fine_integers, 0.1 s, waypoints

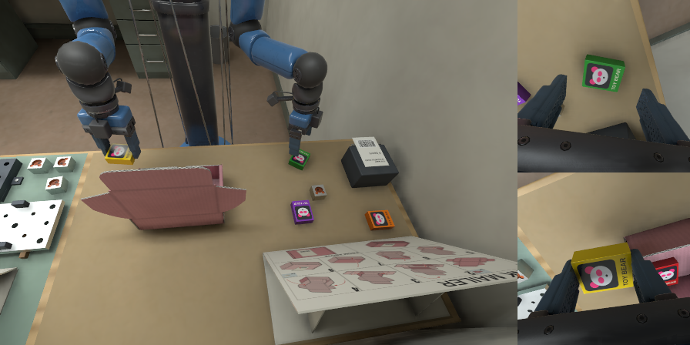R 363 -149 114, 14 -2 -99, 13 99 -1, 61. L 330 337 89, 7 12 -99, -82 57 1, 86. Base. Camera 790 111 623, -55 14 -83, 12 99 8
36321,-14922,11397,1899,29943,-222,6110,33018,33724,8906,-13920,26799,1033,8619,0,0,0

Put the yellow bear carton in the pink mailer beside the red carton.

41249,-7458,11397,482,30012,-46,5971,32899,33662,8796,-13882,26833,919,8619,35,22,3
